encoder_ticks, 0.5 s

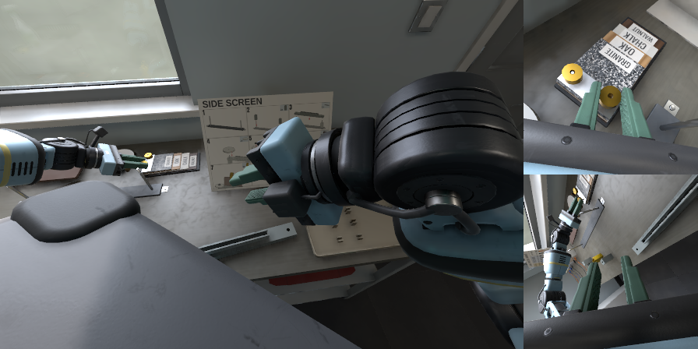R joints 91 2 -53 123 -109 86 106, 313 138 328, -1 74 -67, 0 -67 -74, 26. L joints 98 98 -112 80 -7 35 -102, 398 645 58, 70 -30 -64, -40 -92 -1, 25. Torso joints 427. Base. Head 29 49. Camera 172 37 553, 58 31 -75, 48 -88 0
3084,2076,1441,3447,812,3022,3255,26,3158,3166,772,2957,1963,2452,890,25,427,0,0,2048,2372,2602

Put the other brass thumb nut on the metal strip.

3084,2076,1441,3446,812,3022,3254,26,3161,3151,746,2942,2004,2450,852,12,427,0,0,2048,2372,2602
